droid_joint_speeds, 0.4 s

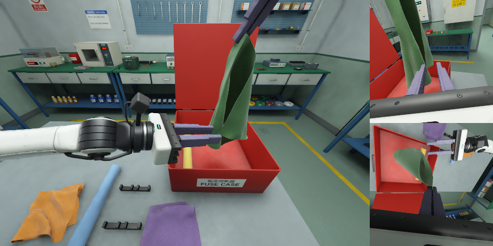R joints 136 25 -99 51 -45 101 -147, 512 -131 1308, 16 43 -89, -12 90 42, 2. L joints 88 47 -88 130 -127 21 38, 415 -75 1090, 32 -91 -26, -94 -34 0, 29. Torso joints 332. Base. Head 0 36. Camera 157 0 1317, 81 0 -59, 0 -100 0

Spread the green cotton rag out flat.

[0.00, 0.00, 0.00, 0.00, 0.00, 0.00, 0.00, 1.00, 0.00, 0.00, 0.00, 0.00, 0.00, 0.00, 0.00, 0.77, 0.000, 0.000, 0.000, 0.000, 0.00, 0.00]
